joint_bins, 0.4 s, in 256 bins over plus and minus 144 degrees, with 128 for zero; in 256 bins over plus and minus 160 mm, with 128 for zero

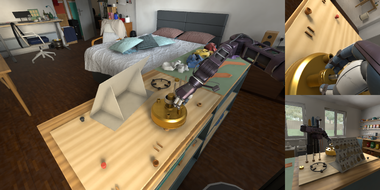R joints 109 63 -116 125 66 -47 24, 466 -173 145, 13 -15 -98, 72 69 -1, 23, tips 12 21 104, 20 57 106, 5 57 105, -8 34 48, -18 34 43. Torso joints 683. Base. Camera 518 374 573, 20 -79 -58, -97 -24 -1

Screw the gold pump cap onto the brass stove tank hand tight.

126 123 131 131 118 113 155 25 128 128 128 128 128 128 128 128 128 128 129 127 128 129 127 128 128 128 128
